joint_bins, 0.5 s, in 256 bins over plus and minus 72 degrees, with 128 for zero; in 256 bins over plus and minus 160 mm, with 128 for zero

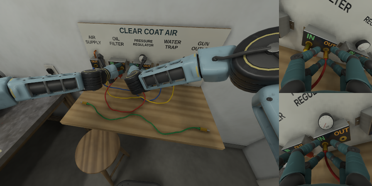R joints 119 -1 -125 91 -138 61 51, 630 55 143, 93 6 -35, -9 -91 -40, 23, tips 19 -20 131, 19 19 131, -19 8 131, -19 -10 131. L joints 101 55 -107 115 -158 46 19, 633 162 143, 91 -20 -35, -4 -91 41, 23, tips 19 20 131, 19 -19 131, -19 -8 131, -19 10 130. Torso joints 637. Base. Head 4 45. Camera 135 7 460, 70 5 -71, 7 -100 0

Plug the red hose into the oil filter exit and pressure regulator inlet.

127 128 128 125 128 126 127 54 128 128 128 128 128 128 128 128 128 128 128 128 127 124 128 121 129 125 127 53 128 128 128 128 128 128 128 128 128 128 128 128 128 128 128 128 128 128
